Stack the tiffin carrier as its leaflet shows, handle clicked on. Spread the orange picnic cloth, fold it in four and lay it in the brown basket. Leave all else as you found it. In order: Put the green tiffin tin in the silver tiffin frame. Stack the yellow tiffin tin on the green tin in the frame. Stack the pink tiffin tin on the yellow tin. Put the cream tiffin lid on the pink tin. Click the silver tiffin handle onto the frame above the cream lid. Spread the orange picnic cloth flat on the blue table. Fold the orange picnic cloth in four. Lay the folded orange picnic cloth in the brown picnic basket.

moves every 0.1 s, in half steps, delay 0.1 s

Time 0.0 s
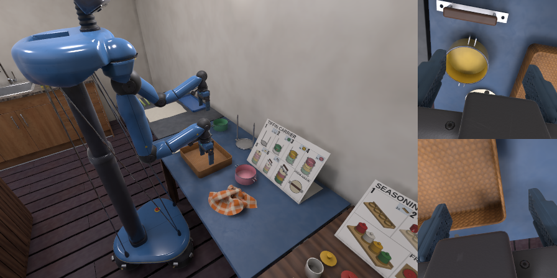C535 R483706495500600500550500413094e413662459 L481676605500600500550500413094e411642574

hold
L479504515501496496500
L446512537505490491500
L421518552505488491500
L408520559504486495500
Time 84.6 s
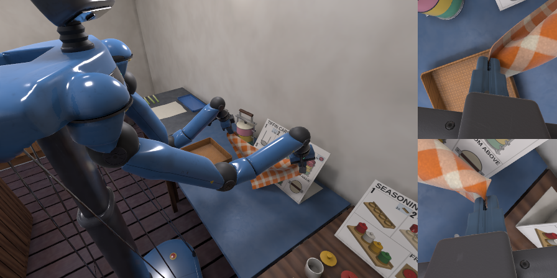C535 R592669428531591528595470491003e501630380 L521669507531591528500530405002e438656466

R471542471497500503500 L471542471497500503500
R458554459495500505500 L458554459497500503500
R447558452 L449556452497500503500
R444558449499500504500 L444556449497500503500
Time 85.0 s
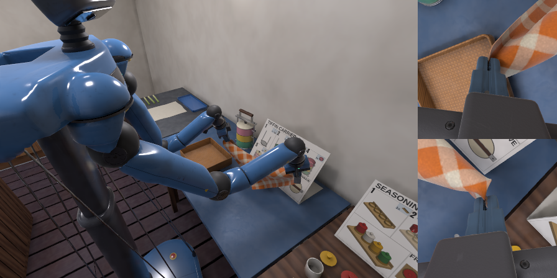C535 R583681419529592526596472491003e493640374 L512681498529592526499527404002e425660461

R446560449499500502500 L444558449
R450560450501500498500 L448560450501500498500
R449562452503500497500 L449562452503500497500
R449562452503500497500 L449562452503500497500
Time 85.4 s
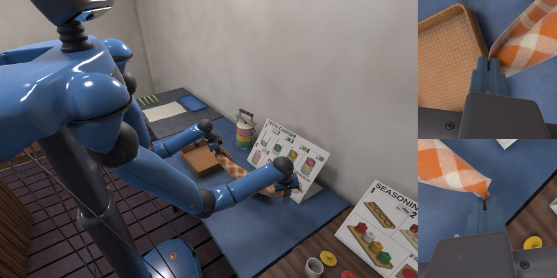C535 R572693410529592526596472491003e483648368 L501693488529592526499527404002e412662456

R447562452503500497500 L449562452503500497500
R447560452 L447560452
R447560452 L445558451501502498500
R447558452 L446558449
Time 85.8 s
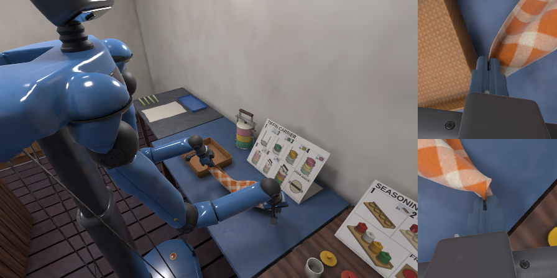C535 R559709398531591528595471491003e464658359 L488708476531591528500529404002e390660454

R446558449501500498500 L448556450501500498500
R446558449 L448556450
R451552453 L449552452
R458546459 L455546460
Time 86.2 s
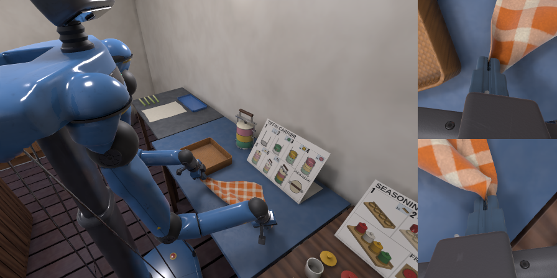C535 R548720388531591528595470491003e453661355 L477720467531591529500530405002e381658458

R465538469 L467536470
R475528478 L477528479
R487516488 L487516486
hold
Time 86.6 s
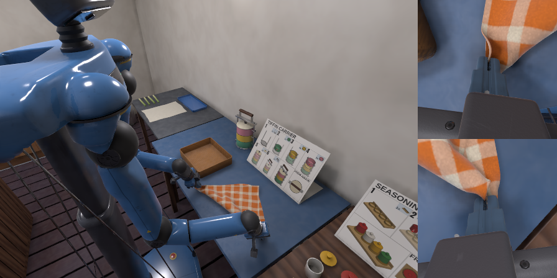C535 R541727382531591528595470491003e445662353 L470727460531591528500530405002e377656464

hold
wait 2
L500500500500500500528
hold
hold
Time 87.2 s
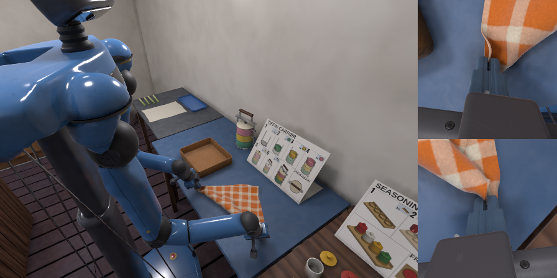C535 R541727382531591528595470491003e445662353 L470727460531591528500530404002e377656464

hold
hold
hold
hold
L500482500
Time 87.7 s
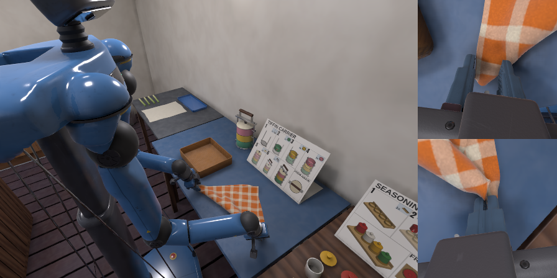C535 R541727382531591528595470491003e445662353 L470727460531591528500530404030e377656464

L500456500
L502440501
L506434500
L528444498498494501500
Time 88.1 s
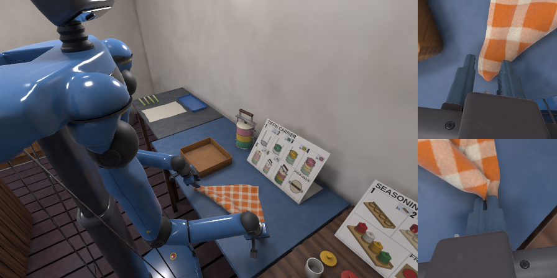C535 R541727382531591528595470491003e445662353 L471717460531591528500530404030e375655464

L555464497491484504500
L582478496487476509500
L604482494485470510500
L614482493483468510500
